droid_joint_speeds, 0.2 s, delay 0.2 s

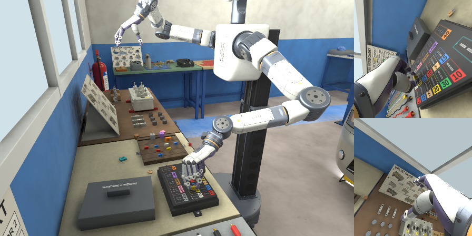R joints 100 24 -69 92 -115 99 -118, 594 -64 1262, 0 0 -100, 100 0 0, 96, tips 15 -12 123, 21 106 124, 4 106 125, -13 107 122, -28 104 102. L joints -33 55 13 109 4 -46 33, 415 571 859, 9 49 -87, -98 -11 -17, 3, tips 18 -36 123, 15 -63 125, 7 -45 63, -10 -43 56, -22 -42 51. Torso joints 763. Base. Camera 579 1133 1352, -17 -90 -39, -98 19 0

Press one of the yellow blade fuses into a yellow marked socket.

[-0.01, 0.02, 0.00, 0.04, 0.00, 0.01, 0.02, 0.00, 0.000, 0.000, 0.000, 0.000, 0.000, 0.000, 0.000, 0.000, 0.000, 0.000, 0.000, 0.000, 0.000, 0.000, 0.000, 0.17, 0.16, -0.20, -0.05, 0.22, -0.16, -0.02, 1.00, 0.000, 0.000, 0.000, 0.000, 0.000, 0.000, 0.000, 0.000, 0.000, 0.000, 0.000, 0.000, 0.000, 0.000, 0.000, 0.007, 0.000, 0.000, 0.00]
